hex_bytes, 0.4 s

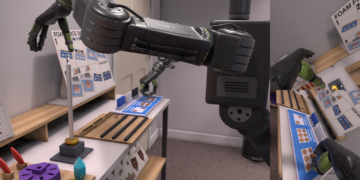R 72 368 1459, 0 100 0, -90 0 -44, 6, tips 17 31 106, 19 60 107, 7 44 67, -10 41 60, -21 40 54. L -252 70 892, 0 100 0, 95 0 -31, 96, tips 15 12 123, 21 -106 124, 4 -106 125, -13 -107 122, -28 -104 102. Base. Camera 395, 0 22 97, 100 -1 0

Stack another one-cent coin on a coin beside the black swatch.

7E17EF89180D816819F618008008008008008008008008008008008008008008007FC800801800800800000800800800800800800800800800800800800800800800800800800
